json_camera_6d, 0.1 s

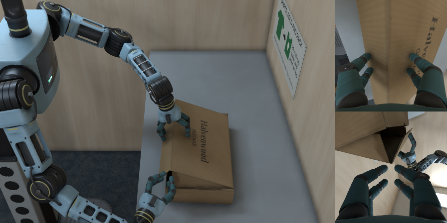R -6 227 1345, 43 -68 59, -88 -46 12, 13, tips 18 -14 131, 19 15 131, -19 15 131, -19 -15 131. L 33 80 1549, 26 74 62, 96 -17 -20, 80, tips 18 46 132, 19 -50 132, -19 -50 131, -19 45 131. Base. Camera 1222, -1 -75 -66
{"right": {"position": [-0.006, 0.227, 1.345], "rotation": [-0.188, 0.573, 0.798, -0.881, -0.457, 0.121], "gripper": 0.013, "thumb": [0.018, -0.014, 0.131], "index": [0.019, 0.015, 0.131], "middle": [-0.019, 0.015, 0.131], "ring": [-0.019, -0.015, 0.131]}, "left": {"position": [0.033, 0.080, 1.549], "rotation": [0.043, -0.654, 0.755, 0.965, -0.170, -0.202], "gripper": 0.080, "thumb": [0.018, 0.046, 0.132], "index": [0.019, -0.050, 0.132], "middle": [-0.019, -0.050, 0.131], "ring": [-0.019, 0.045, 0.131]}, "base": [0.000, 0.000, 0.000]}

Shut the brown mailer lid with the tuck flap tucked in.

{"right": {"position": [0.004, 0.223, 1.336], "rotation": [-0.096, 0.714, 0.693, -0.926, -0.319, 0.201], "gripper": 0.013, "thumb": [0.018, -0.015, 0.131], "index": [0.019, 0.015, 0.131], "middle": [-0.019, 0.014, 0.131], "ring": [-0.019, -0.014, 0.131]}, "left": {"position": [0.033, 0.081, 1.550], "rotation": [0.043, -0.654, 0.755, 0.965, -0.170, -0.202], "gripper": 0.065, "thumb": [0.018, 0.044, 0.132], "index": [0.019, -0.044, 0.133], "middle": [-0.019, -0.043, 0.132], "ring": [-0.019, 0.039, 0.132]}, "base": [0.000, 0.000, 0.000]}
